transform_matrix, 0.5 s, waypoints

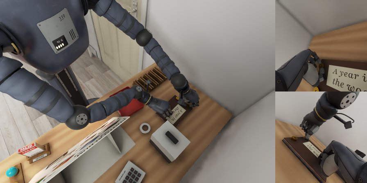R 571 122 21, 52 5 -85, 85 6 52, 0, tips 21 44 80, 17 51 125, 6 44 75, -10 40 66, -22 39 60. L 652 227 17, 0 0 -100, -94 -35 0, 7, tips 18 -31 107, 18 -63 108, 6 -44 65, -10 -40 58, -21 -40 53. Base. Camera 575 -278 743, -25 51 -82, 87 49 3
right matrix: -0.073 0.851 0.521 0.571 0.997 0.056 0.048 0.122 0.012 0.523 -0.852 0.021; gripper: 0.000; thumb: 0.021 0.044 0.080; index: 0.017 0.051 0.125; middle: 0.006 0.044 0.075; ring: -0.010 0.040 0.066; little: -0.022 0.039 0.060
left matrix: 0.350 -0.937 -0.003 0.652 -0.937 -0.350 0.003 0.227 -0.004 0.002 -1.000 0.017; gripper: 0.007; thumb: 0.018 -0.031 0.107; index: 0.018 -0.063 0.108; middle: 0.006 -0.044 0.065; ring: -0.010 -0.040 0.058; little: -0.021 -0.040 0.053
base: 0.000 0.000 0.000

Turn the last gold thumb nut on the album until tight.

right matrix: -0.074 0.863 0.500 0.572 0.997 0.066 0.035 0.118 -0.002 0.501 -0.866 0.004; thumb: 0.021 0.045 0.080; index: 0.018 0.044 0.122; middle: 0.006 0.044 0.074
left matrix: -0.449 -0.894 -0.007 0.655 -0.894 0.449 -0.003 0.226 0.006 0.005 -1.000 0.012; gripper: 0.000; thumb: 0.019 -0.049 0.097; index: 0.022 -0.045 0.097; middle: 0.006 -0.044 0.064; ring: -0.010 -0.043 0.056; little: -0.021 -0.041 0.052
